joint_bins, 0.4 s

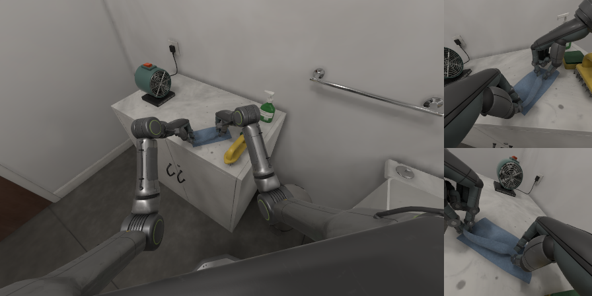R joints 29 -1 101 11 -83 3, 710 -117 26, 10 18 -98, 97 20 14, 0, tips 18 44 148, 19 66 150, 7 52 88, -12 48 79, -25 46 71. L joints 30 -6 99 20 -86 1, 675 17 33, -4 -36 -93, -92 37 -10, 0, tips 14 -51 148, 20 -61 149, 8 -54 75, -12 -51 66, -26 -50 60. Torso joints 787. Camera 132 -15 611, 63 -13 -77, -20 -98 0

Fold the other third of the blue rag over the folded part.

128 128 128 128 128 128 0 129 133 128 129 123 127 128 128 128 128 128 128 128 128 128 128 128 128 128 128 128 0 128 128 128 128 128 128 128 128 128 128 128 128 128 128 128 128
